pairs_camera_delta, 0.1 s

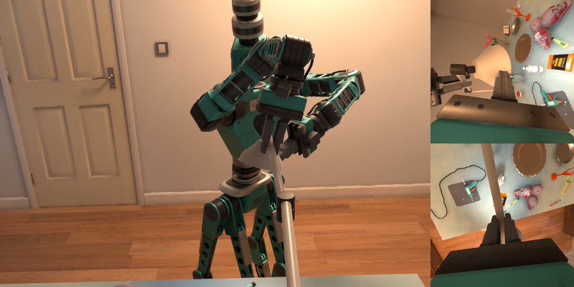R 118 10 925, -21 96 20, -98 -21 -4, 15. L 156 34 1072, -72 53 -44, 28 81 52, 0. Camera 1633, -5 -93 -37

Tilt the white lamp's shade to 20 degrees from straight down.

R: position x=+0 y=+1 z=+2 rotation rx=-0.1 ry=+0.6 rz=-0.2 grip=+40 | L: position x=+18 y=-7 z=+12 rotation rx=+0.5 ry=-0.1 rz=-0.6 grip=+1
